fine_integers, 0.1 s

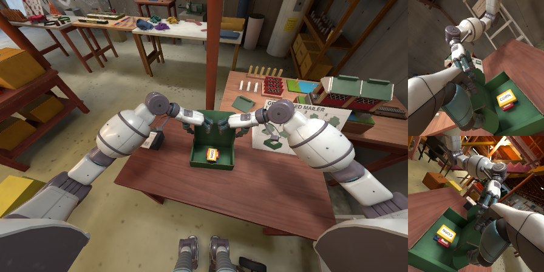R 539 -131 197, 21 18 -96, 15 96 22, 58, tips 22 19 153, 30 97 155, 5 97 155. L 554 23 196, 18 -21 -96, 2 98 -21, 58, tips 23 -19 153, 30 -97 155, 6 -97 155. Base. Head 0 54. Camera 122 0 744, 59 0 -81, 0 -100 0
53900,-13080,19668,2539,29164,2995,5778,2240,1872,15291,2967,9685,15450,546,9695,15458,55437,2330,19597,77,29447,-3199,5796,2253,-1870,15281,2959,-9709,15483,569,-9701,15460,0,0,0,5,9417

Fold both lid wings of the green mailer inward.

53931,-13268,19799,2604,29193,3061,5335,2289,2258,15247,2966,9704,15452,540,9679,15391,55495,2538,19747,91,29482,-3280,5393,2286,-2301,15238,2954,-9669,15483,563,-9722,15465,-9,6,1,-3,9420
